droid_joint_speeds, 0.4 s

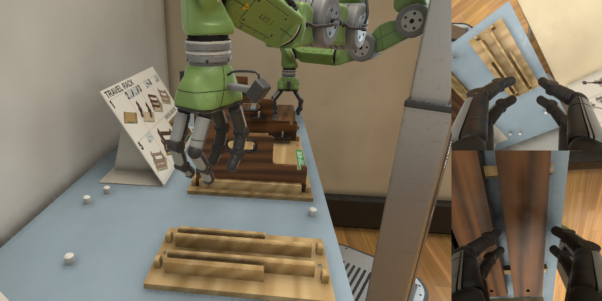R joints 5 -27 74 43 145 110 -69, 453 -226 50, -1 0 -100, -87 -49 0, 82, tips 18 -49 147, 18 49 147, -18 49 147, -18 -49 147. L joints 90 25 59 24 128 138 -53, 75 741 245, 0 0 -100, 1 100 0, 36, tips 18 26 146, 18 -26 147, -18 -26 147, -18 26 147. Torso joints 749. Base. Camera -222 1093 458, 56 -73 -38, -79 -61 0

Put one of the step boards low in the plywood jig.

[-0.01, 0.07, -0.11, -0.12, 0.10, -0.22, 0.11, 0.35, 0.000, 0.000, 0.000, 0.000, 0.000, 0.000, 0.000, 0.000, 0.000, 0.000, 0.000, 0.000, 0.00, 0.00, -0.02, 0.01, 0.01, -0.02, 0.01, 0.72, 0.000, 0.000, 0.000, 0.000, 0.000, 0.000, 0.000, 0.000, 0.000, 0.000, 0.000, 0.000, 0.007, 0.000, 0.000, 0.000]
